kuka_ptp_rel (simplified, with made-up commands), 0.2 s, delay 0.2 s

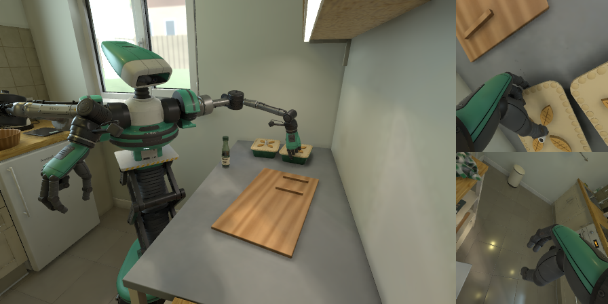R joints 127 51 -110 99 73 -101 105, 543 -304 229, 1 0 -100, 45 -89 0, 40, tips 15 20 124, 24 74 125, 6 74 125, -10 40 66, -22 39 59. L joints 64 98 -69 78 86 -73 -65, 309 717 72, -37 61 -70, -57 44 69, 54, tips 15 0 125, 15 -94 125, 7 -43 74, -10 -40 66, -21 -39 60. Torso joints 242. Base. Camera 1144 -248 540, -78 50 -36, 54 84 0

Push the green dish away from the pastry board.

R: GRIP(39.5)
L: PTP_REL {A1 -0.20, A2 0.23, A3 -0.33, A4 -2.18, A5 0.95, A6 0.86, A7 -2.56}
L: GRIP(50.0)
